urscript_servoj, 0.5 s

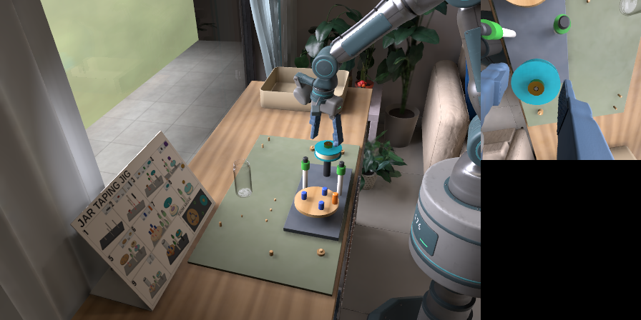R joints 30 15 117 -3 41 105, 441 -242 186, 9 -8 -99, 73 -68 12, 70. Torso joints 228. Base. Camera 677 840 856, 1 -82 -57, -100 4 -8
servoj([0.5160, 0.2615, 2.0491, -0.0477, 0.7131, 1.8404])
rq_move(57)
set_torso([0.228])
set_base([0.000, 0.000, 0.0000])

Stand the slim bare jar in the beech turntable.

servoj([0.3936, 0.5164, 1.6478, -0.0307, 0.9160, 1.9287])
rq_move(55)
set_base([0.000, 0.000, -0.0002])
